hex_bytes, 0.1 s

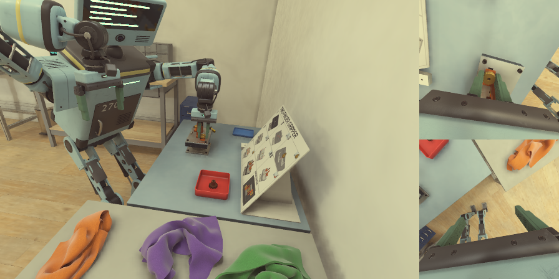R -306 238 632, 0 100 0, -50 0 -87, 110. L -2 429 902, 0 100 0, -100 0 9, 24. Base. Camera 531, 3 45 89, 100 -7 0

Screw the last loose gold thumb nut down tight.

8008008008008008000008047F68017FF7FC9D0B08800800800
